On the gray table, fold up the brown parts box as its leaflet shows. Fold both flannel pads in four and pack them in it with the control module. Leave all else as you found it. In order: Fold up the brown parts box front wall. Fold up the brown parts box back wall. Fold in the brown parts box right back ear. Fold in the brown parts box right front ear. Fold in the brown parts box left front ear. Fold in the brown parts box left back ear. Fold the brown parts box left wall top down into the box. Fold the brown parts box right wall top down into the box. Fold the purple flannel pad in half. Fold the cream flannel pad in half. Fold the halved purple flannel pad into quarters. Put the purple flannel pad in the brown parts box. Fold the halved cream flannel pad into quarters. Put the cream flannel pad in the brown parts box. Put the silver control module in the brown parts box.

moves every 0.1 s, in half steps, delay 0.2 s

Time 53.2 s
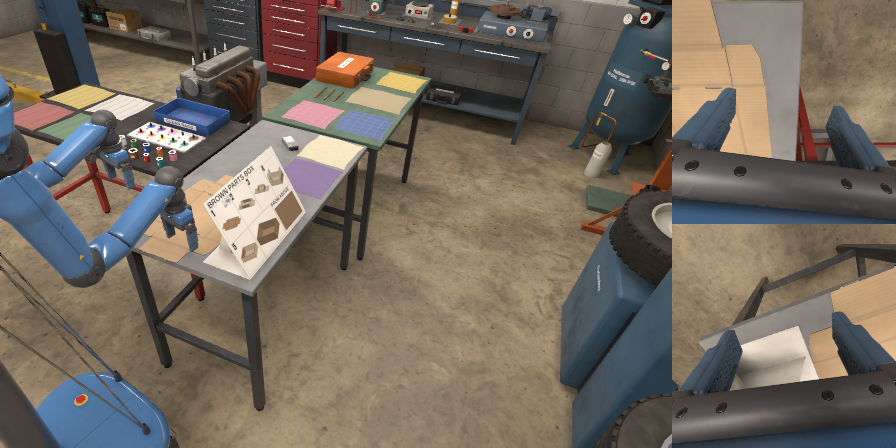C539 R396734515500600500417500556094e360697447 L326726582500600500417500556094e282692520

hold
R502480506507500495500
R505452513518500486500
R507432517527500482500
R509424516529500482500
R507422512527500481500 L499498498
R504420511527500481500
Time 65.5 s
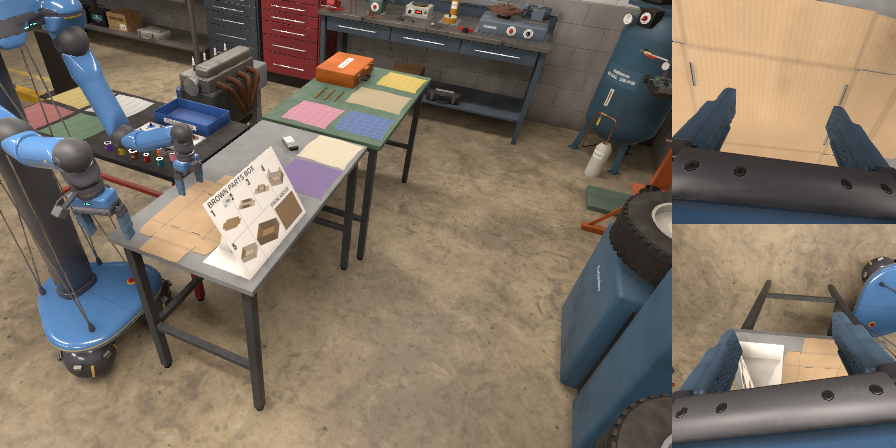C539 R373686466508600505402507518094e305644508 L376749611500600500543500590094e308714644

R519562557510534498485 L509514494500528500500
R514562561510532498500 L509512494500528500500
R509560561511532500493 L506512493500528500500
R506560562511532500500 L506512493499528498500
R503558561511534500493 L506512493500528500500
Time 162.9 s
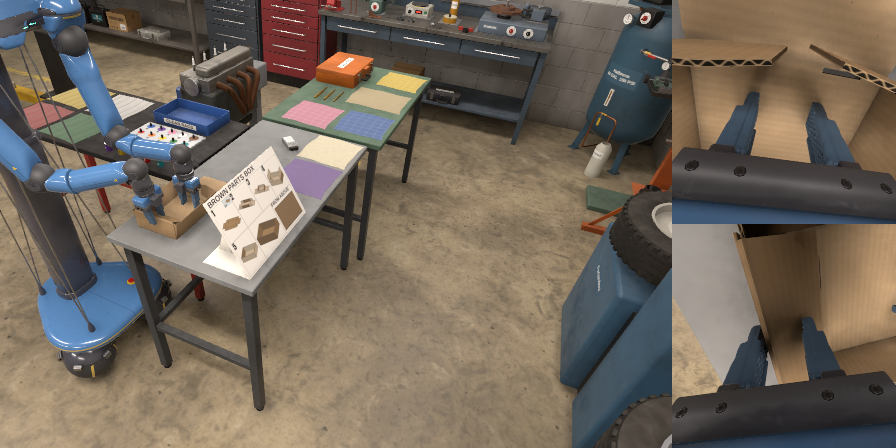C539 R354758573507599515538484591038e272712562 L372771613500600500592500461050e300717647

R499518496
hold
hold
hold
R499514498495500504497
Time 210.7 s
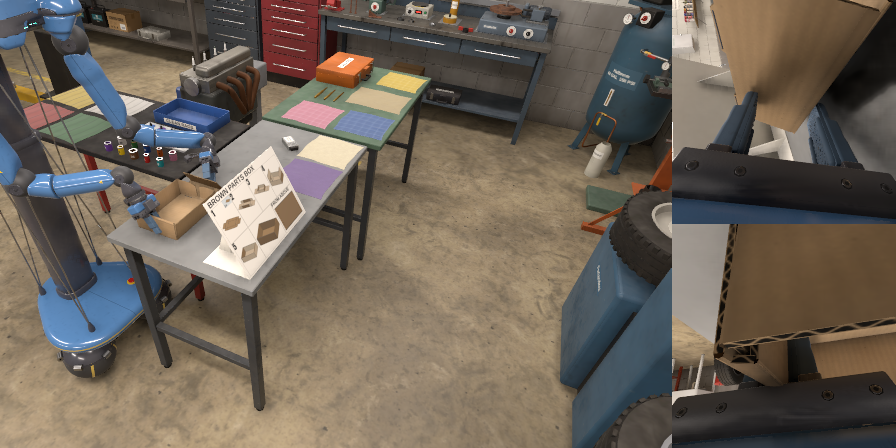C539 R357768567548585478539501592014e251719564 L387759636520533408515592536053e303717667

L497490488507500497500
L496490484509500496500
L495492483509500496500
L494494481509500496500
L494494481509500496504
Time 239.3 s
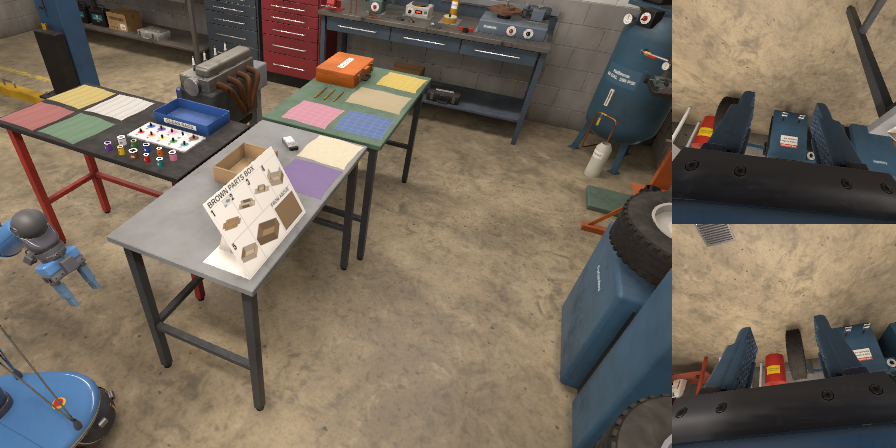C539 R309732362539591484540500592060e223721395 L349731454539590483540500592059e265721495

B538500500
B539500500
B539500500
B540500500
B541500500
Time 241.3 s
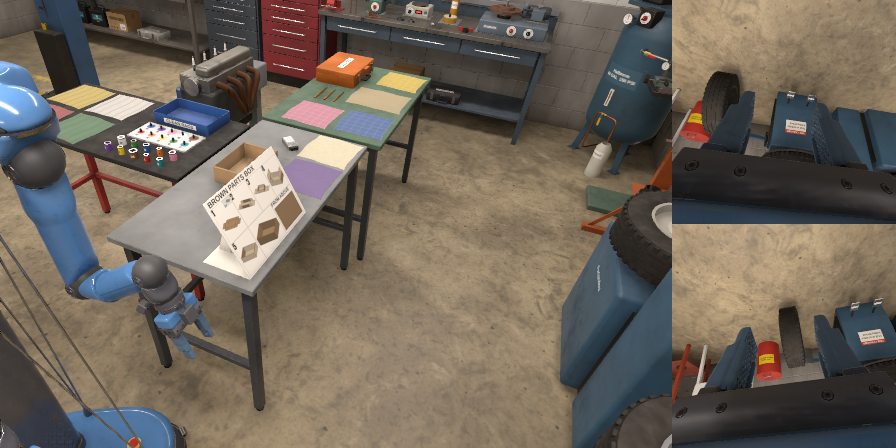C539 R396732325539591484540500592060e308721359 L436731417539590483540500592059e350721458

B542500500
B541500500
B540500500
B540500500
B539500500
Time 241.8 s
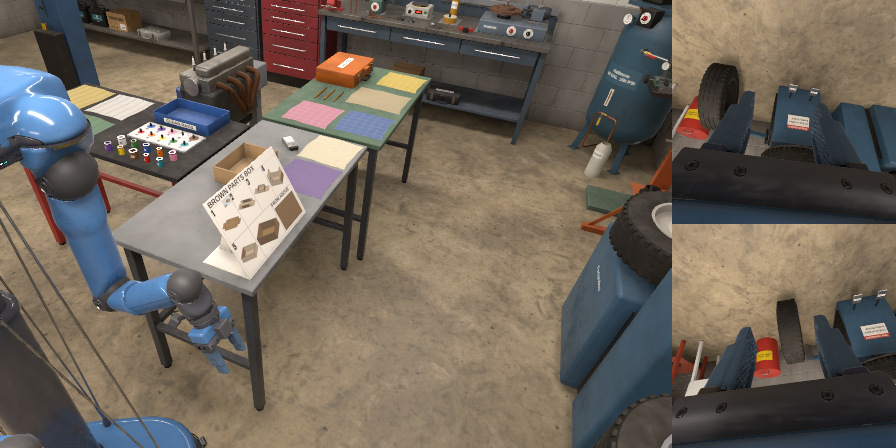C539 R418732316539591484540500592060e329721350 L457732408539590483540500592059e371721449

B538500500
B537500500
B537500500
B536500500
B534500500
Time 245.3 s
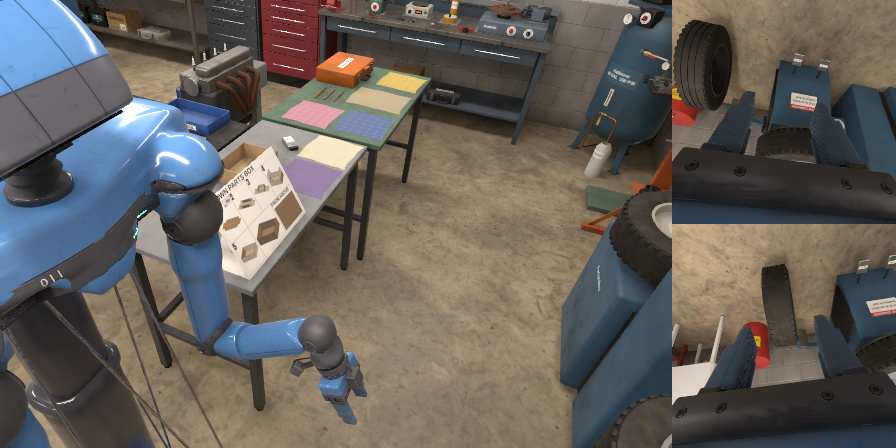C539 R491732288539591485537500593060e404721318 L528731381540590484537500593059e443721419

B517500519
B518500521
B521500523
B523501525
B524501527
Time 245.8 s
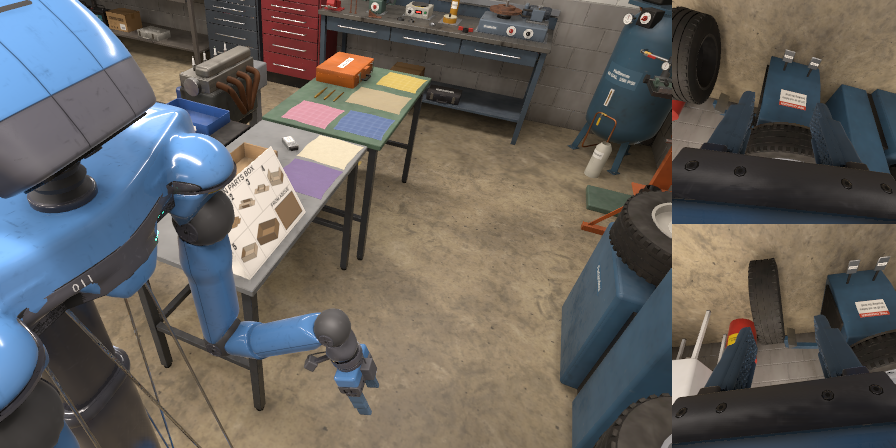C539 R505732291540591488531500595060e416721316 L536731386541590487531500595059e448721418

B525501529
B527500531
B529501532
B531501534
B532501536
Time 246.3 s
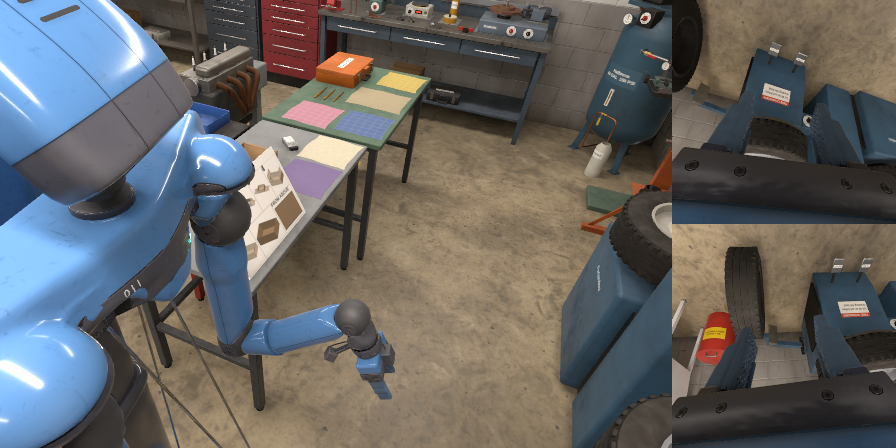C539 R529732299541591492519500598060e436721313 L548731397542590492519500598059e457721419

B533501538
B535501539
B536501540
B537502541
B537502542
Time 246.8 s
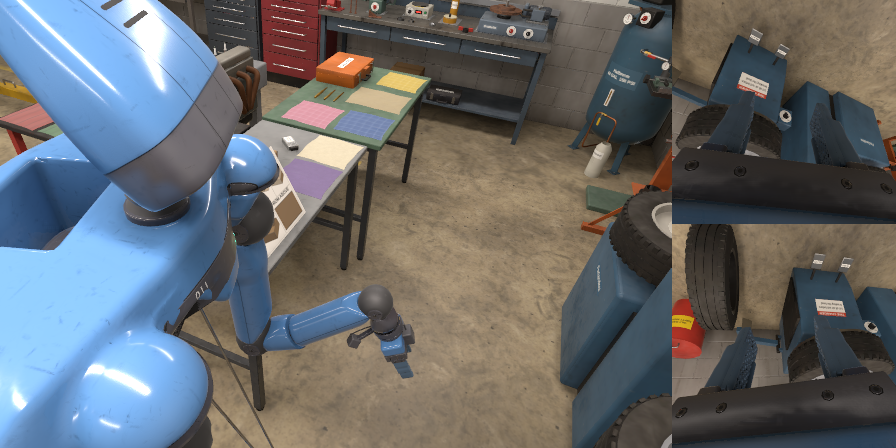C539 R557732312542591499504500600060e462721313 L561731412543590498505500600059e468721420

B538502543
B540501544
B541501545
B541502546
B541502547
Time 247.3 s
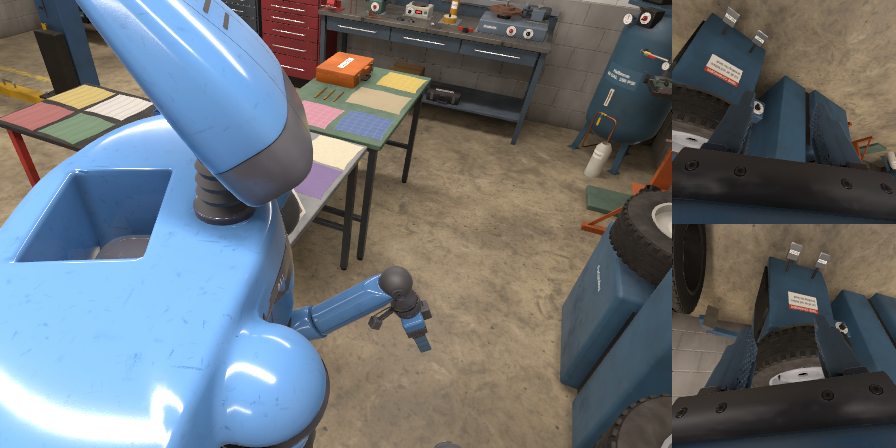C539 R586731332542591506488500599060e492721317 L573731432543590505488500599059e480721424

B542502547
B542502548
B543502548
B543502548
B543502548
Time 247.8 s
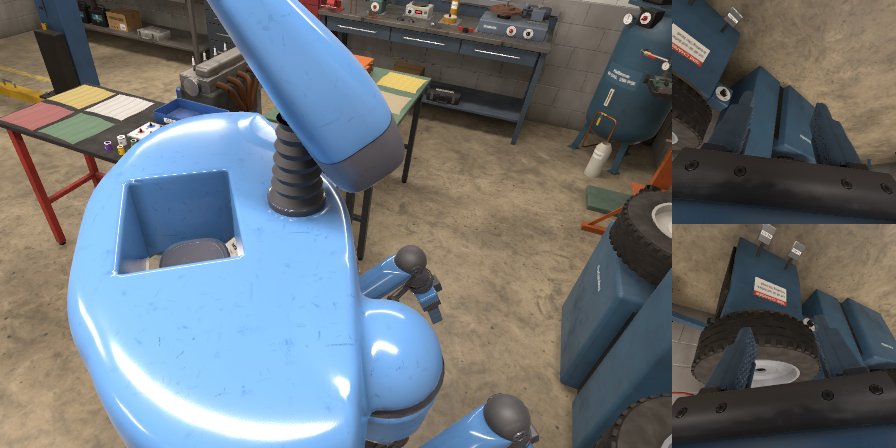C539 R613732360540591513470500595060e523721327 L583731455541590513470500595059e492721430

B543502549
B543502549
B543502548
B543502548
B542502547
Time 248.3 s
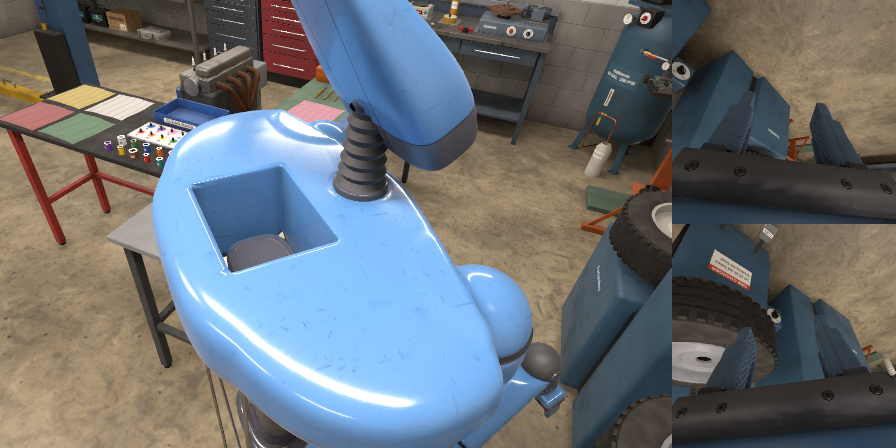C539 R634732389537591520454499589060e554721344 L588731478538590520454500589059e504721439

B542502547
B541501546
B541501546
B540502545
B539502544
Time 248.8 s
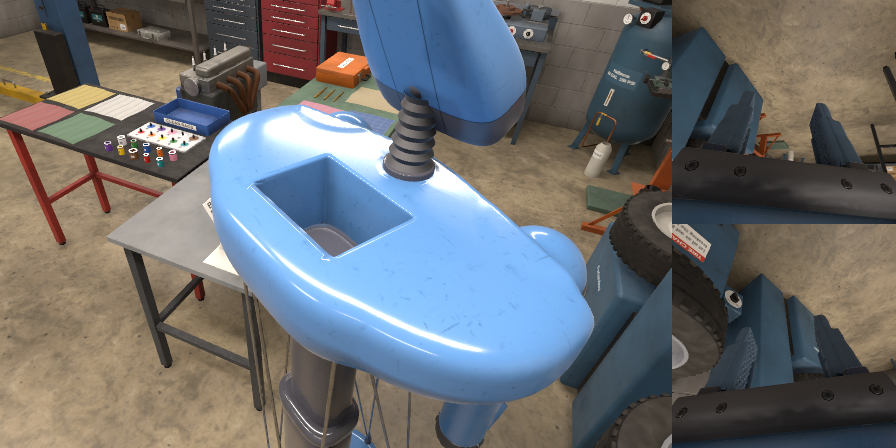C539 R652732428532591527437500578060e580721365 L589731506533590527437500578059e513721450

B538502543
B537501541
B536501540
B535501539
B534501538
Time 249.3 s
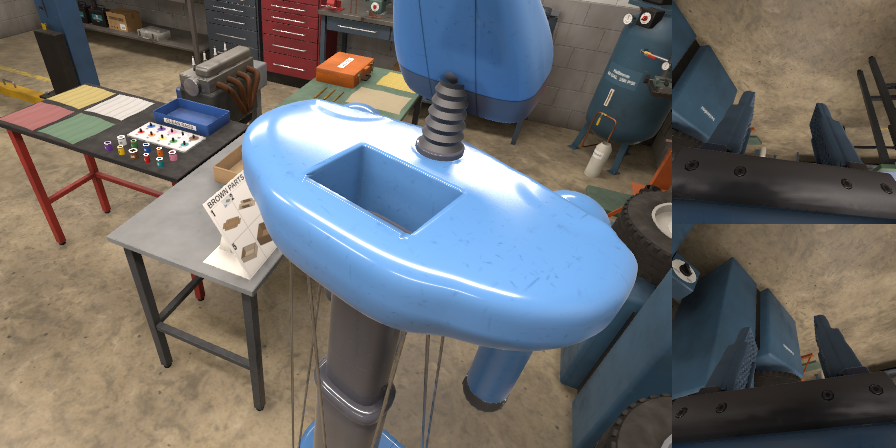C539 R659732459528591531426500568060e600721389 L586732527529590532426500568059e520721461

B532501537
B531501535
B530501533
B528501532
B526501530
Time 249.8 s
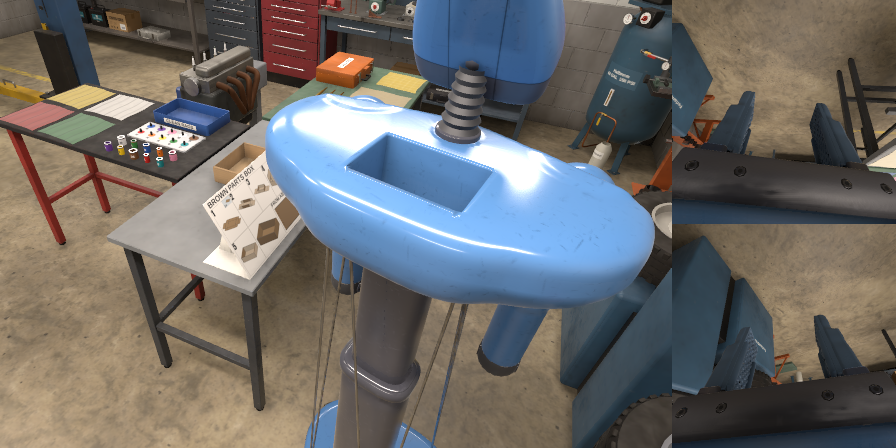C539 R663732492523591535417500555060e614721411 L579732547524590536417500555059e524721471

B525501528
B523501526
B521500524
B520500522
B518500520
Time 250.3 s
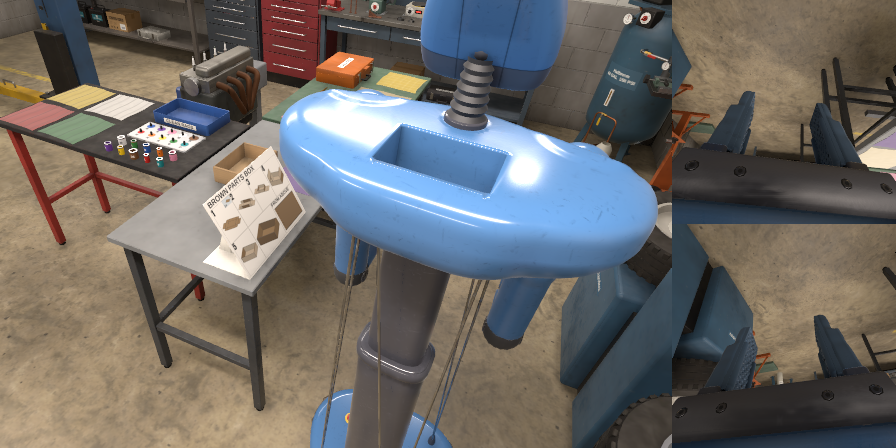C539 R661732516519591538411500546060e622721430 L572732561519590538411500546059e526721479

B516500518
B514500516
B512500514
B510501511
B508500509
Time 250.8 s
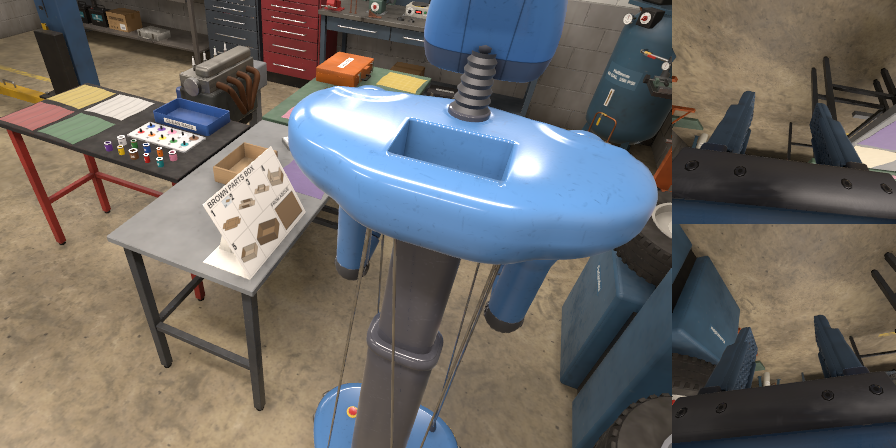C539 R660732531516591539408500539060e627721443 L568732569517590539408500539059e527721485

B507500507
B505500505
hold
hold
hold
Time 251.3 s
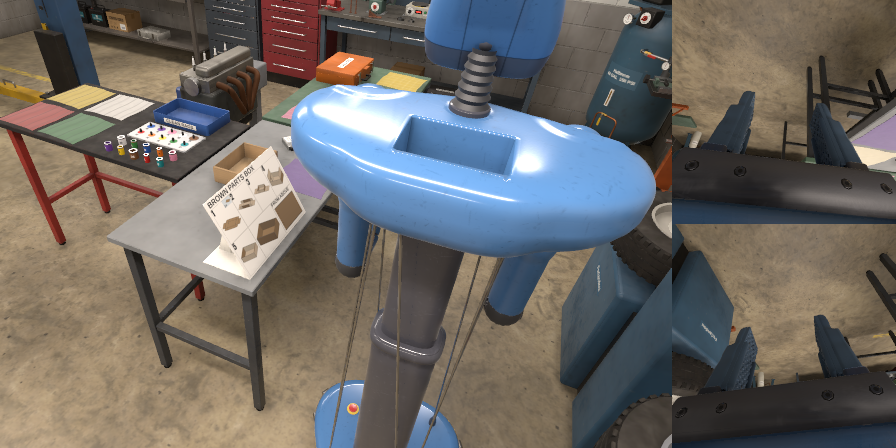C539 R658732537515591539407500536060e628721449 L565732573515590540407500536059e528721488

hold
B501499501
B503498504
B506496507
B508495509
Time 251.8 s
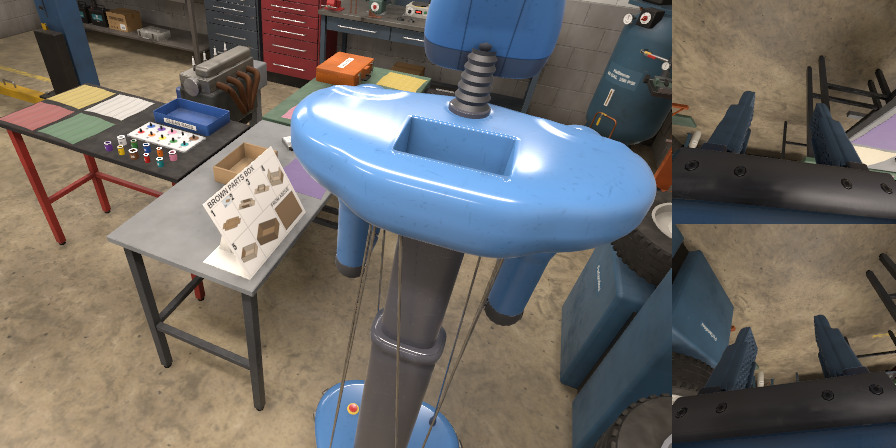C539 R658731536515591539407500536060e628721449 L565731573516590540407500536059e528721488

B510493511
B512492514
B515491516
B517490519
B518488521
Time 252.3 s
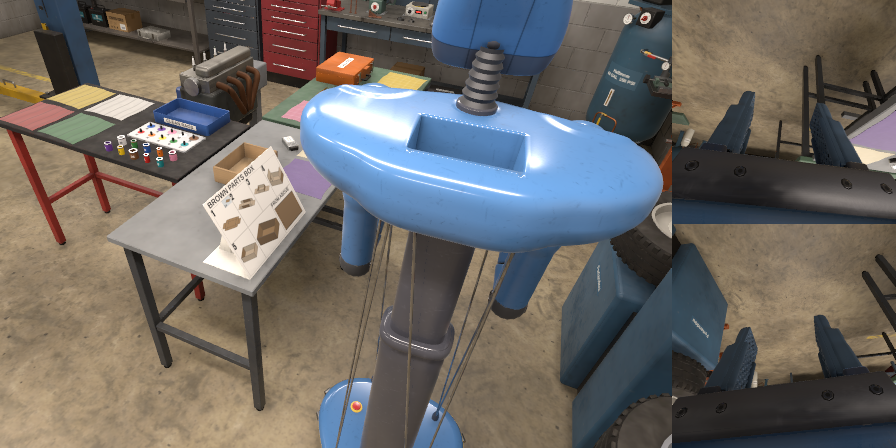C539 R660731544513591540405500532060e633721455 L565731576514590541405500532059e531721489

B520486524
B522485526
B524484528
B526483530
B528482532
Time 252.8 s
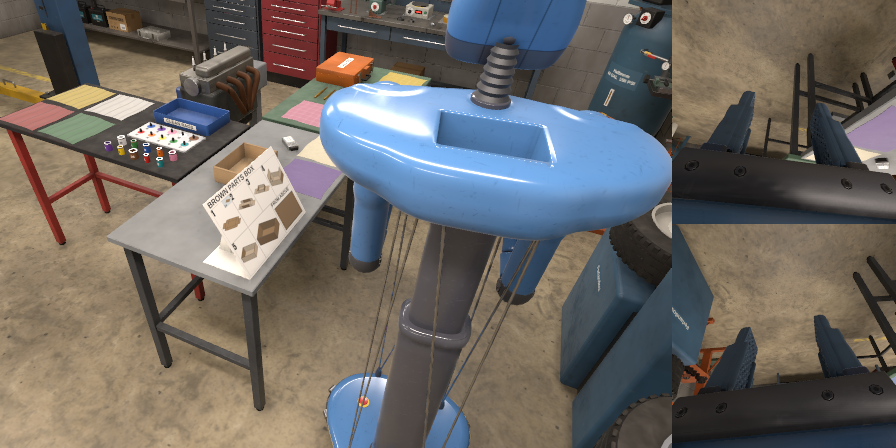C539 R661731560510591541403500523060e642721468 L564731583510590542403500524059e538721494

B530481534
B531480536
B533480538
B535479539
B536477541
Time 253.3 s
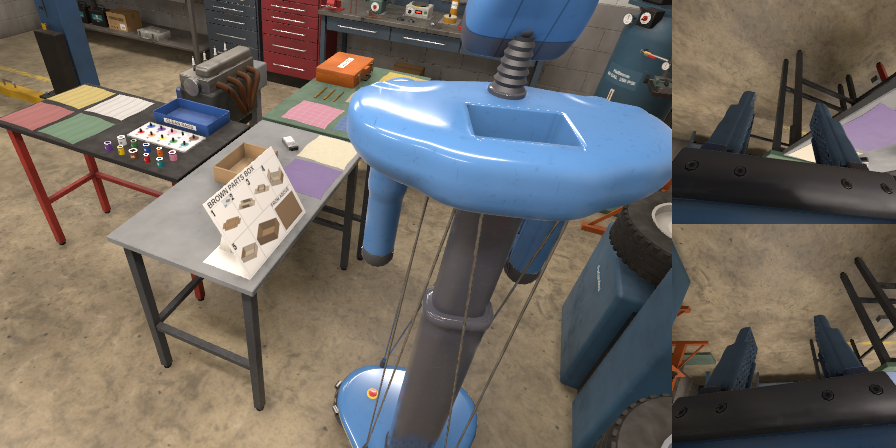C539 R661732583504591542401500511060e654721488 L562731593504590543401500511059e547721501

B537476543
B538476544
B539476544
B540475546
B541474547
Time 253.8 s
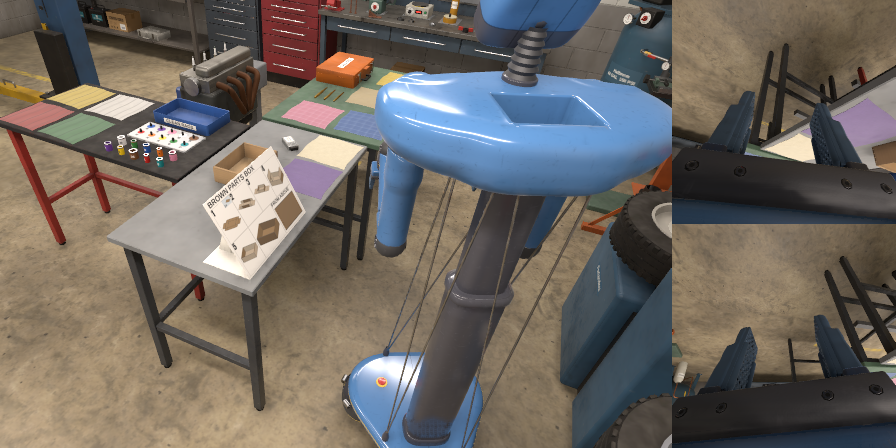C539 R657732611497591542400499494060e665721516 L558731605497590543400500494059e558721511

B542474548
B543474549
B544473550
B544472549
B544472550
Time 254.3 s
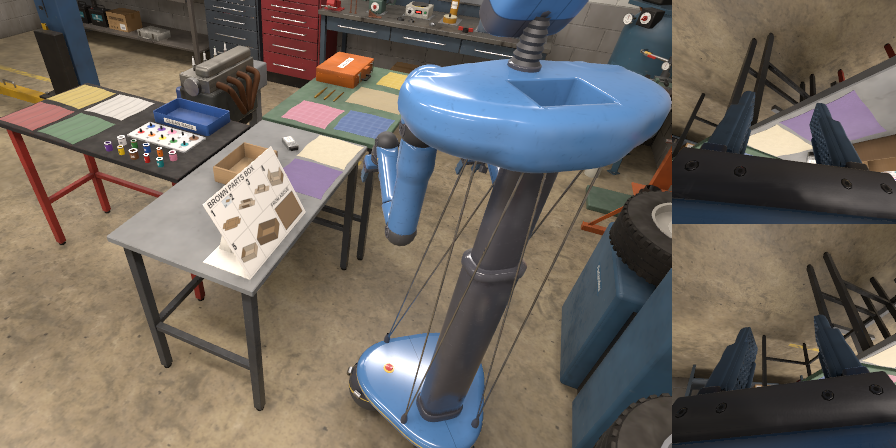C539 R647732642489591541403499476060e672721550 L550731618489590542403500476059e567721525

B544473550
B544473551
B544473550
B544473550
B544473550
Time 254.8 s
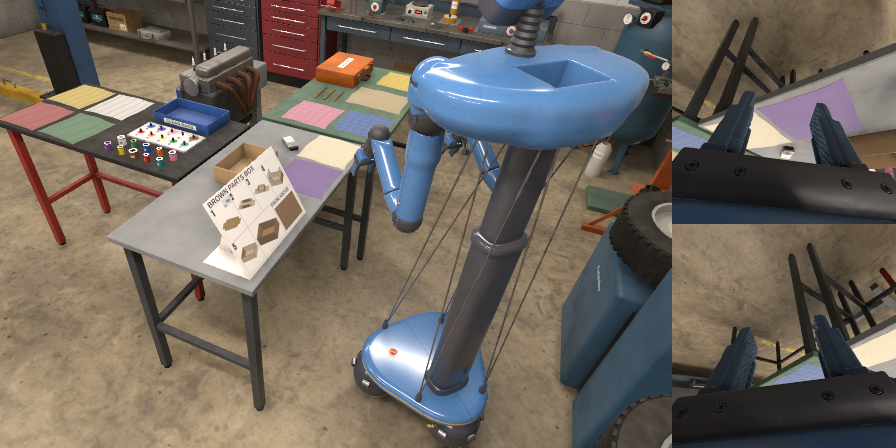C539 R632732669482591538409499459060e673721586 L541731628482590539409500459059e575721542

B543473550
B542473549
B542474548
B541474547
B541475546
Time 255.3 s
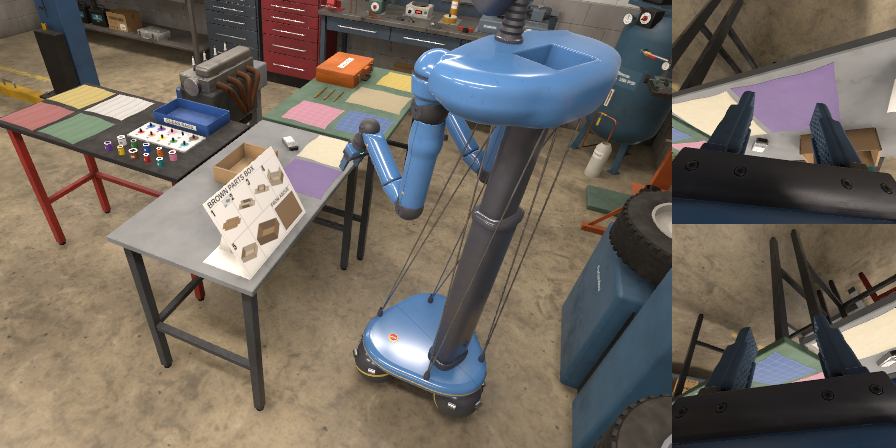C539 R611732695475591534418499442060e667721622 L529731637475590535418500442059e579721559

B540475545
B539476544
B537477543
B536478541
B534478539
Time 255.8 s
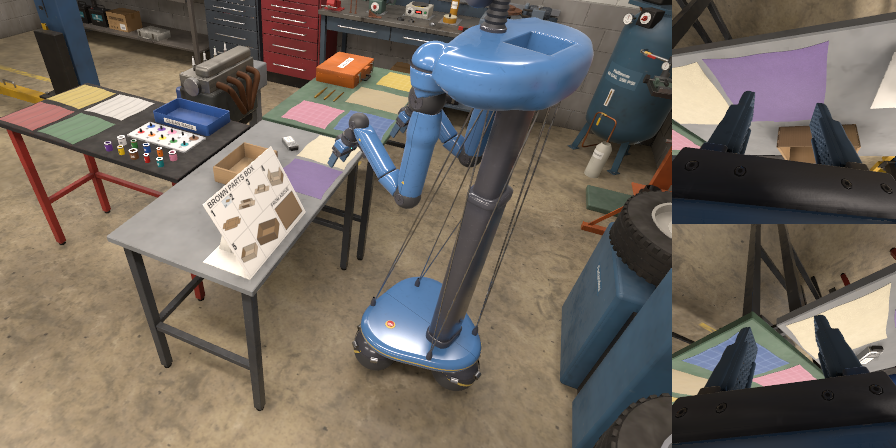C539 R584732717469591529431499428060e655721653 L515731644469590529431500428059e580721576

B533478538
B531480537
B530481535
B528482532
B526483530
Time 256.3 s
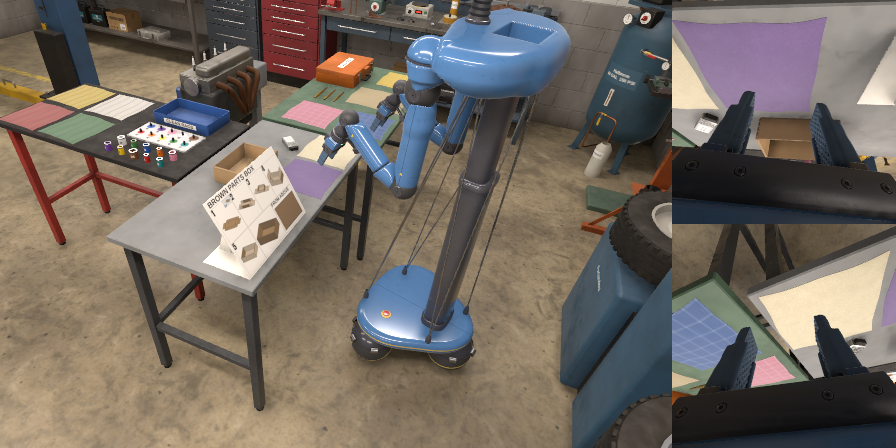C539 R564732728466591524441499419060e640721677 L505731647465590525441500419059e578721590

B524484528
B523485526
B521486524
B519488522
B516489519
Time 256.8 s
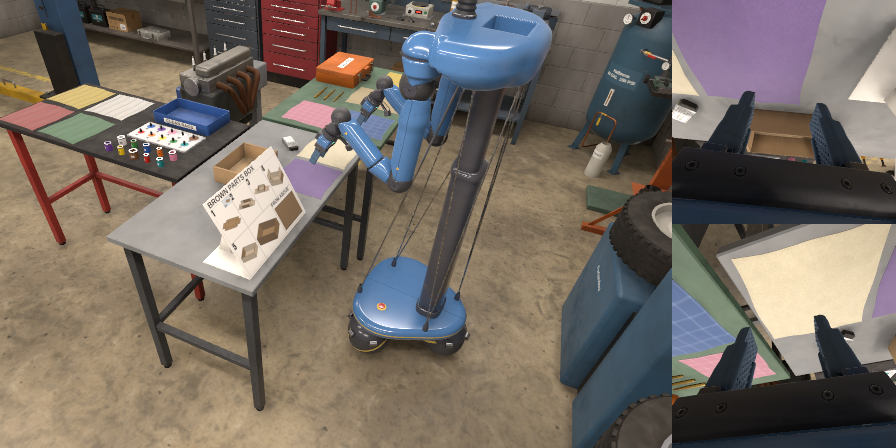C539 R543732737463591520452500412060e627721694 L496731649462590521452500412059e575721600

B514491517
B512492514
B510493512
B508494509
B506496507
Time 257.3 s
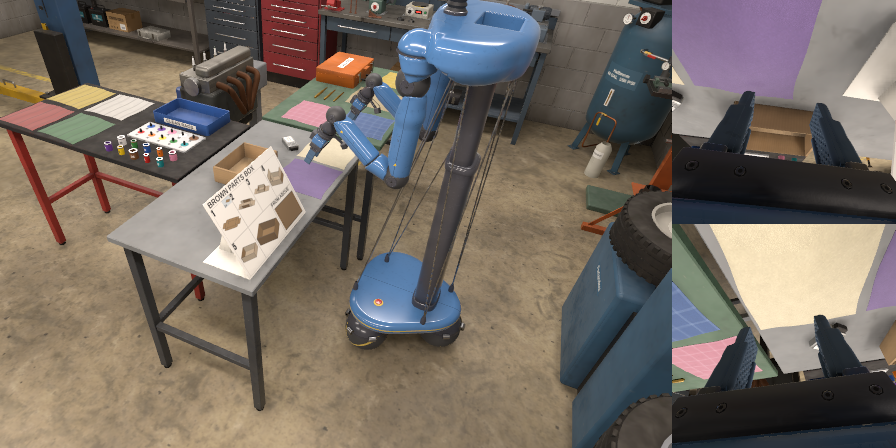C539 R532732740462591517458500409060e618721704 L490732649461590518458500409059e573721606

B504498504
hold
hold
hold
hold
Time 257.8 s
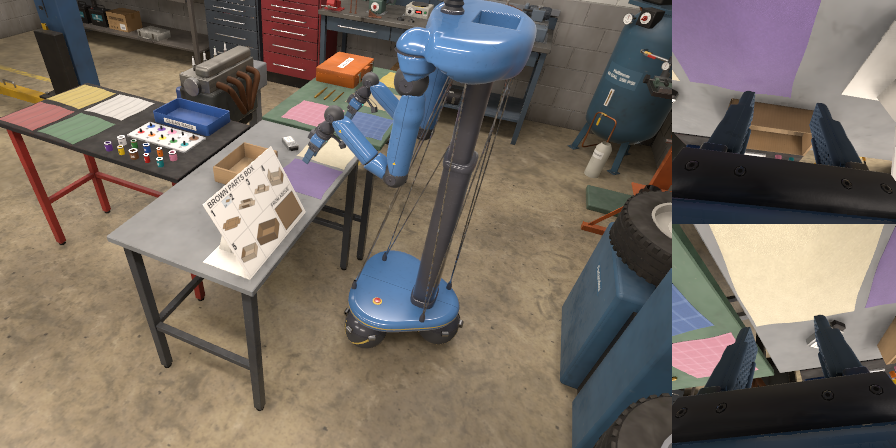C539 R529732741461591517460499409060e615721707 L489732650461590517459500409059e572721608

hold
hold
hold
hold
hold
